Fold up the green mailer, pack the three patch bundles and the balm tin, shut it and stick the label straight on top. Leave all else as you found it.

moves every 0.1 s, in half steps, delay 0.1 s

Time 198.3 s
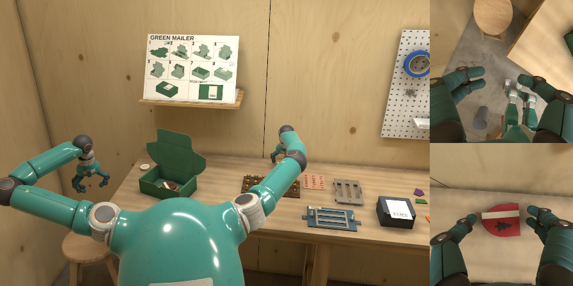C528 R584753672508590543600494493088t500447646i512552646m488553647e574694572 L372724577494598518594500535050t500535632i512467632m488467632e332677507

R500512500t500499500
R500510500
R500510500
R500510500
R500500500
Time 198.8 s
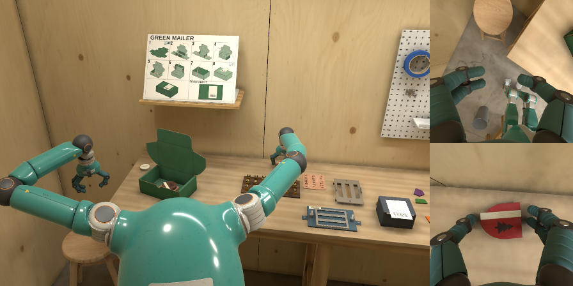C528 R583755672508590544600495493089t500447646i512552646m488553647e574695572 L372724577494598518594500535050t500535632i512467632m488467632e332677507

hold
hold
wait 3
Rt500505500i500495500m500495500
Rt500512500i500488500m500488500
Ri500488500m500488500
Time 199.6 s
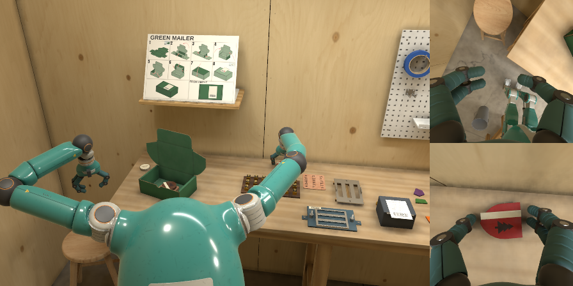C528 R583755672508590543600494493085t500449646i512550646m488550646e574695572 L372724577494598518594500535050t500535632i512467632m488467632e332677507

Rt500508500i500488500m500488500
Rt500505500i500495500m500495500
Rt500492500i500495500m500501500
Rt500498500i500498500m500497500
Rt500504500i500495500m500493500
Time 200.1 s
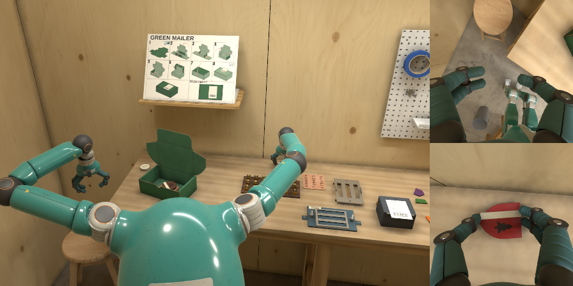C528 R584755672508590543600494493069t500453646i512537646m488542647e574695572 L372724577494598518594500535050t500535632i512467632m488467632e332677507

Rt500515499i500490499m500486499
hold
Rt500514498i500490498m500485498
Rm500485498
hold
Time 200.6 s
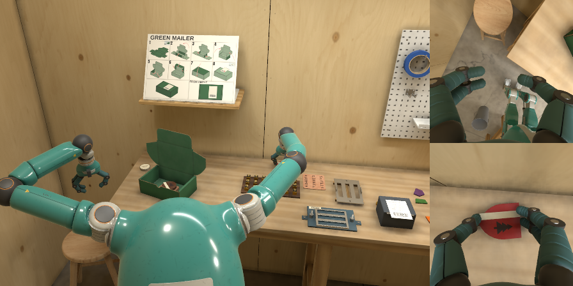C528 R584755672508590543600494493062t500457645i512533646m488539647e574695572 L372724577494598518594500535050t500535632i512467632m488467632e332677507

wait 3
R500502500
hold
hold
R499490498
R498472493
R497444489
R496422484
R496412480
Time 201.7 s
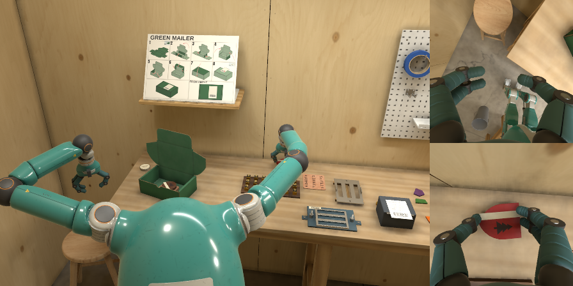C528 R583746670508590543600494493062t500457645i512533646m488539647e577690569 L372724577494598518594500535050t500535632i512467632m488467632e332677507

R489414476
R472434462500504500500
R451456448500506500500
R434478434499508502500
R420494427499510502500
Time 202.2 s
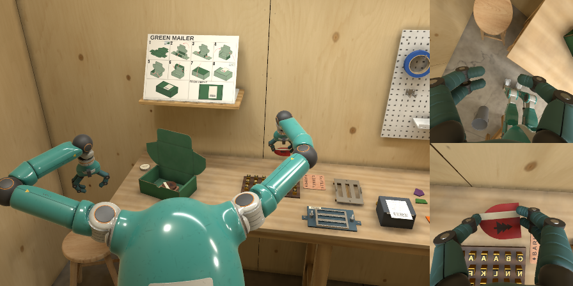C528 R573728657510589544599494489062t500457645i512533646m488539647e584681559 L372724577494598518594500535050t500535632i512467632m488467632e332677507

R414502424498510499500
R413502421498510499500
R413500421498510501500e508484481
R413500421499510502500
R413500421499510502500
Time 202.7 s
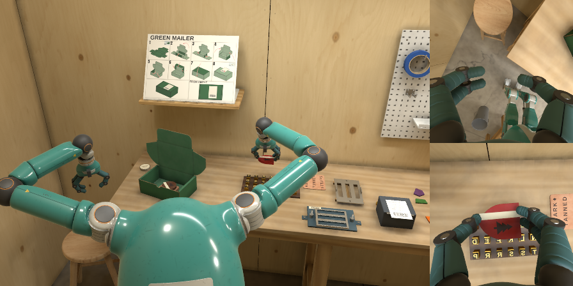C528 R552728638514589542598494480062t500457645i512533646m488539647e588678552 L372724577494598518594500535050t500535632i512467632m488467632e332677507

R413502421498510501500
R413502423498510501500
R413502423498512501500
R413500423498512499500e465478533
R413500421498510499500
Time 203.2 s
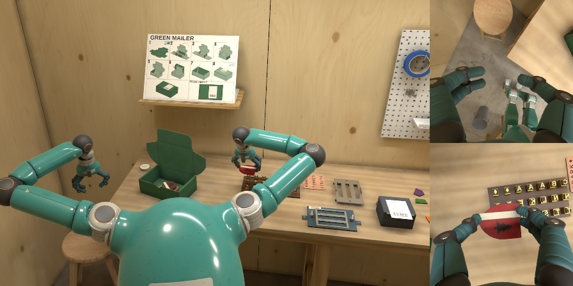C528 R529728616518590541595495470062t500457645i512533646m488539647e583675557 L372724577494598518594500535050t500535632i512467632m488467632e332677507

R413500421499510502500
R414500424499510502500
R412500431498510499500
R407500442498512499500e406470555
R398500458499512502500e393470551
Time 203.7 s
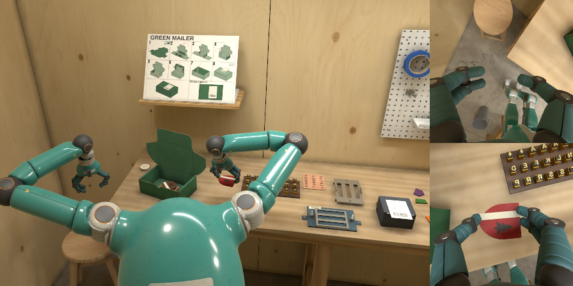C528 R505728596522589539592494461062t500457645i512533646m488539647e564668571 L373724577493598518594500535050t500535632i512467632m488467632e332677507

R390500477499510502500e381480547
R389500495499508502500e379492541
R392500513500508500500e386496530
R398500534500508500500e393504522
R403502552499506502500e404510515
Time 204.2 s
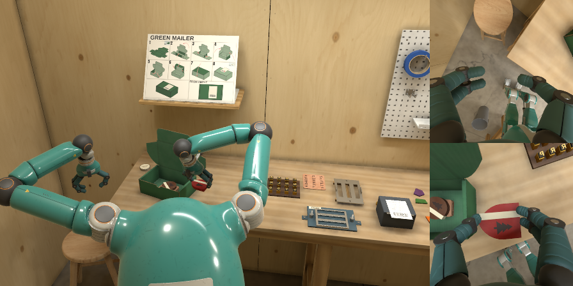C528 R473728595526589536587494452062t500457645i512533646m488539647e532666581 L372724577493598518594500535050t500535632i512467632m488467632e332677507

R406502563499506502500
R408502570499506502500
R413506574502504501500
R422514577502502501500
R441536570
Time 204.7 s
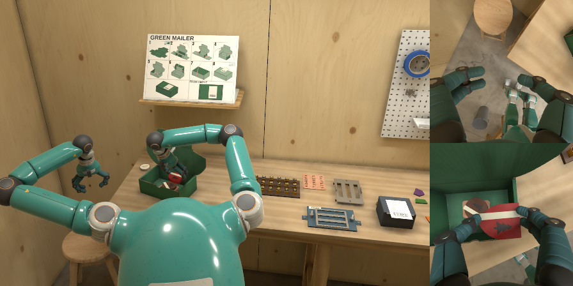C528 R450729611528590534585493448062t500457645i512533646m488539647e506672582 L372724577493598518594500535050t500535632i512467632m488467632e332677507

R463558560
R481570540
R496570522
R501550509
R503526503
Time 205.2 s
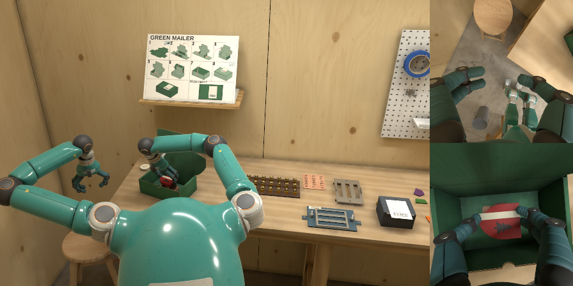C528 R443745622528590534585494447062t500457645i512533646m488539647e499683583 L372724577494598518594500535050t500535632i512467632m488467632e332677507

R502510501
hold
hold
R500500500t500510500i500492499m500488499
Rt500503500i500497500m500496500
Rt500499500i500501500m500501500
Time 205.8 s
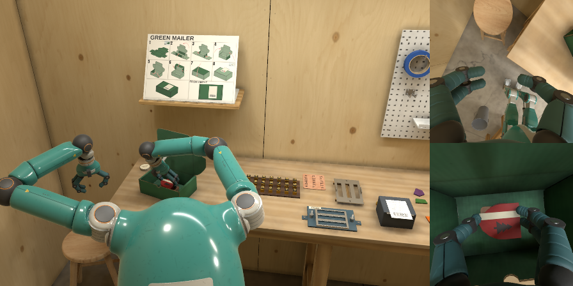C528 R443747622527590535585494448063t500456646i512533647m488539647e499683583 L372724577494598518594500535050t500535632i512467632m488467632e332677507

Rt500498500i500503500m500502500
Rt500497500i500504500m500503500
Rt500496500i500505500m500504500
Rt500494500i500513500m500507500
Rt500497500m500505500
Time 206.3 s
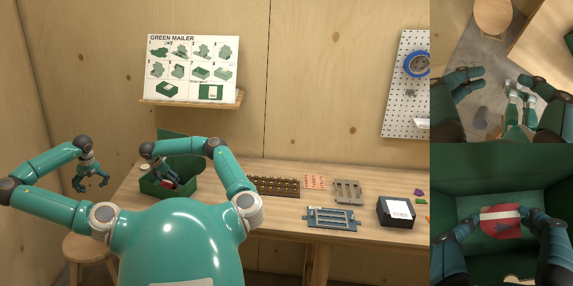C528 R443747622527590535585494448074t500451646i512539647m488545647e499683583 L372724577494598518594500535050t500535632i512467632m488467632e332677507

Rt500499500
Rt500501500
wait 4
R500498500
R500490500
R499476498
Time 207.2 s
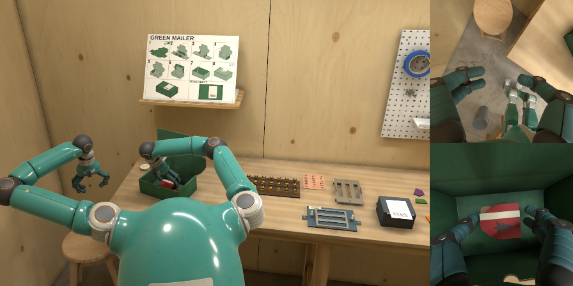C528 R443747622527590534585494448080t500450646i512548647m488547647e499683583 L372724577494598518594500535050t500535632i512467632m488467632e332677507

R498452487
R500434473
R513432452
R531442434
R559462430
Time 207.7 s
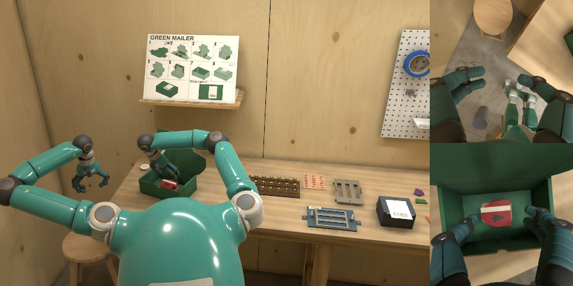C528 R445733614527590535585494448080t500450646i512548647m488547647e504673582 L372724577494598518594500535050t500535632i512467632m488467632e332677507

R583482433e585466503
R596492437e594470499
R600496440
R598498444496498501500
R596498452493492502500
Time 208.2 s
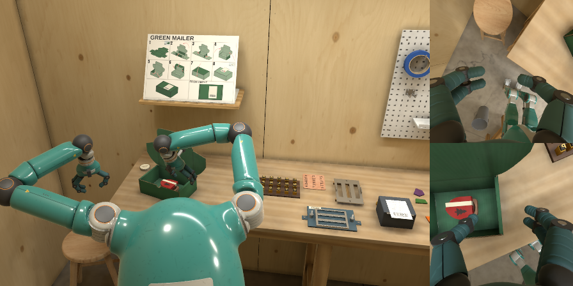C528 R468728597527590535585495448080t500450646i512548647m488547647e530666581 L372724577494598518594499535050t500535632i512467632m488467632e332677507

R589496469488478507500
R578492484480464511500
R568492496476456511500
R558490503476456511500
R543492505480466511500e576514464
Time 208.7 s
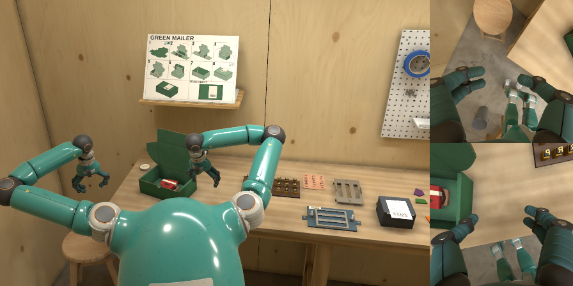C528 R491726591507597524598498480080t500450646i512548647m488547647e561670573 L373724577494598518594500535050t500535632i512467632m488467632e332677507

R526496504488476507500
R512498502493488502500
hold
hold
hold
